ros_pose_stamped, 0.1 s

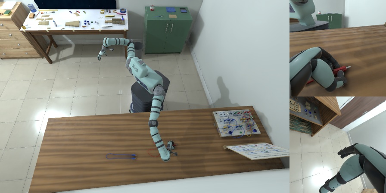R 244 -551 191, -1 -15 -99, 100 -1 -1, 81, tips 13 -10 103, 18 89 104, 3 90 105. L 322 654 -1, -57 40 -72, 57 82 0, 2, tips 15 -26 90, 16 -45 92, 5 -37 57. Base. Camera 775 614 1389, -38 -33 -86, -72 69 5
right_pose: {position: {x: 0.2441, y: -0.5513, z: 0.1914}, orientation: {x: 0.708, y: 0.702, z: -0.058, w: 0.048}}
right_gripper: {position: 0.0806}
right_thumb: {thumb_x: 0.0126, thumb_y: -0.0104, thumb_z: 0.1033}
right_index: {index_x: 0.0178, index_y: 0.0890, index_z: 0.1043}
right_middle: {middle_x: 0.0034, middle_y: 0.0896, middle_z: 0.1053}
left_pose: {position: {x: 0.3219, y: 0.6540, z: -0.0009}, orientation: {x: -0.278, y: -0.885, z: -0.112, w: 0.356}}
left_gripper: {position: 0.0021}
left_thumb: {thumb_x: 0.0152, thumb_y: -0.0263, thumb_z: 0.0904}
left_index: {index_x: 0.0156, index_y: -0.0447, index_z: 0.0923}
left_middle: {middle_x: 0.0051, middle_y: -0.0373, middle_z: 0.0574}
base: {forward: 0.0000, left: 0.0000, turn_left: 0.000}

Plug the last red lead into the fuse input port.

right_pose: {position: {x: 0.2441, y: -0.5508, z: 0.1916}, orientation: {x: 0.708, y: 0.702, z: -0.058, w: 0.048}}
left_pose: {position: {x: 0.3215, y: 0.6541, z: 0.0042}, orientation: {x: -0.278, y: -0.885, z: -0.111, w: 0.356}}
left_gripper: {position: 0.0000}
left_thumb: {thumb_x: 0.0172, thumb_y: -0.0482, thumb_z: 0.0764}
left_index: {index_x: 0.0207, index_y: -0.0247, index_z: 0.0742}
left_middle: {middle_x: 0.0051, middle_y: -0.0373, middle_z: 0.0555}
base: {forward: 0.0000, left: -0.0001, turn_left: 0.000}
